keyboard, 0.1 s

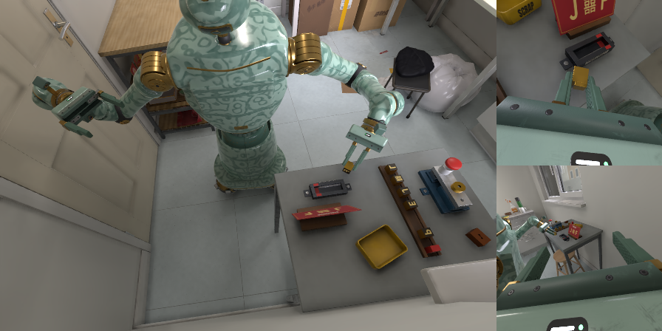R -436 433 426, 89 7 -44, -44 -6 -90, 110. L 275 683 384, -46 65 -61, -80 -1 60, 23. Base. Camera 732, -8 86 50, 100 9 0

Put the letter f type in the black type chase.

L> d10 r2 s3 q4 x10
